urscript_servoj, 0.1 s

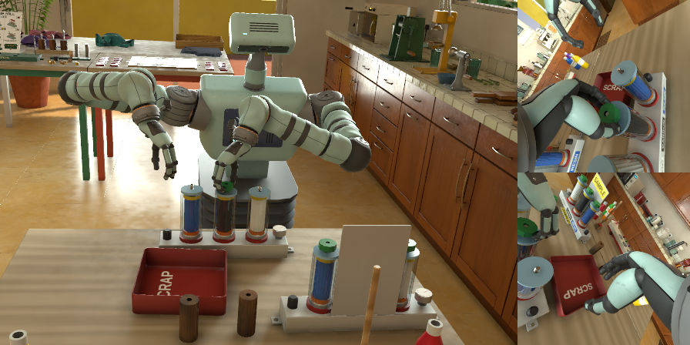R joints 89 92 -55 113 120 -76 38, 517 -263 1050, 0 1 -100, 87 50 0, 48, tips 13 9 104, 20 70 105, 5 69 106. L joints 91 22 -50 104 91 -109 83, 462 -110 989, 0 0 -100, -74 68 0, 32, tips 13 -15 104, 20 -60 105, 5 -60 105. Torso joints 174. Base. Camera 1698 -222 1518, -92 14 -37, 13 99 7
servoj([1.5567, 1.6033, -0.9647, 1.9692, 2.0857, -1.3236, 0.6672]) # right
rq_move(102) # right
set_thumb([0.013, 0.009, 0.104]) # right
set_index([0.020, 0.070, 0.105]) # right
set_middle([0.005, 0.069, 0.106]) # right
servoj([1.5968, 0.3919, -0.8789, 1.8222, 1.5900, -1.9008, 1.4557]) # left
rq_move(155) # left
set_thumb([0.013, -0.015, 0.104]) # left
set_index([0.020, -0.060, 0.105]) # left
set_middle([0.005, -0.060, 0.105]) # left
set_torso([0.174])
set_base([0.000, 0.000, 0.0000])

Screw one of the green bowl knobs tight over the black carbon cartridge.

set_middle([0.005, 0.070, 0.106]) # right
servoj([1.5965, 0.3927, -0.8789, 1.8239, 1.5911, -1.9012, 1.4561]) # left
rq_move(215) # left
set_thumb([0.015, -0.043, 0.096]) # left
set_index([0.019, -0.046, 0.101]) # left
set_middle([0.004, -0.048, 0.101]) # left
set_base([0.000, 0.000, -0.0004])
